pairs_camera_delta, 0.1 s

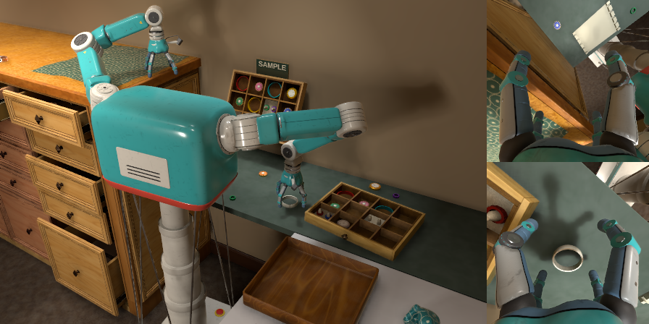R 183 140 1683, 1 87 49, -70 -34 62, 111, tips 0 -62 123, 62 0 123, 0 62 123, -62 0 123. L -336 -377 1785, 2 87 50, 89 21 -40, 126, tips 0 73 123, 73 0 123, 0 -73 123, -73 0 123. Base. Camera 1021, -2 -87 -50

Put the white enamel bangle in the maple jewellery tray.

R: position x=-1 y=+5 z=+4 rotation rx=+0.2 ry=-0.2 rz=+0.0 grip=+1 thumb thumb_x=+0 thumb_y=+0 thumb_z=+0 index index_x=+1 index_y=+0 index_z=+0 middle middle_x=+0 middle_y=+0 middle_z=+0 ring ring_x=-1 ring_y=+0 ring_z=+0 | L: position x=+0 y=+0 z=+0 | base forward=+0 left=+0 turn_left=+0.0
